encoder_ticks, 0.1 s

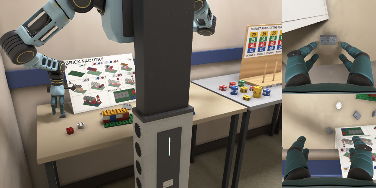R joints 42 54 -56 127 -115 100 153, 367 -186 257, 0 0 -100, 0 100 0, 112, tips 19 -66 131, 19 66 131, -19 66 131, -19 -66 131. L joints 7 57 -42 99 44 -69 25, 359 351 46, 1 9 -100, -99 16 0, 58, tips 19 37 131, 19 -37 131, -19 -37 131, -19 37 131. Torso joints 812. Base. Camera -775 386 510, 86 -38 -35, -41 -91 -2
2527,2659,1416,3493,736,3184,3786,112,19,-66,131,19,66,131,-19,66,131,-19,-66,131,2124,2700,1571,3172,2549,1258,2329,58,19,37,131,19,-37,131,-19,-37,131,-19,37,131,812,0,0,2048

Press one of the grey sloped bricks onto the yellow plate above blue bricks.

2527,2658,1416,3492,737,3184,3785,112,19,-66,131,19,66,131,-19,66,131,-19,-66,131,2127,2687,1567,3153,2543,1266,2323,58,19,37,131,19,-38,131,-19,-37,131,-19,37,131,812,0,0,2048
